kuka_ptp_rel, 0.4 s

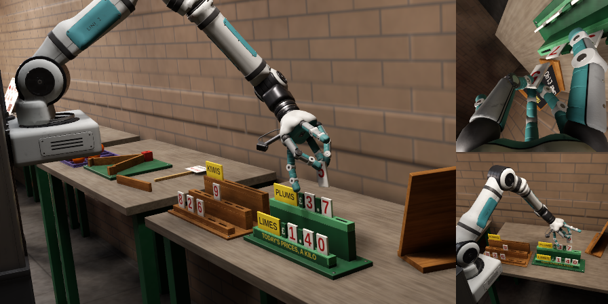R joints 12 45 97 -72 43 36, 645 -285 231, 15 -69 -70, 98 19 2, 2, tips 0 -8 146, 90 -29 144, 5 7 147, -6 8 146, -100 -32 140. Torso joints 865. Base. Camera -36 -1619 585, 32 93 -20, 94 -34 -9

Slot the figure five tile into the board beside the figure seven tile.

PTP_REL {A1 3.56, A2 8.20, A3 -6.69, A4 -4.74, A5 -2.07, A6 2.20}
GRIP(8.7)
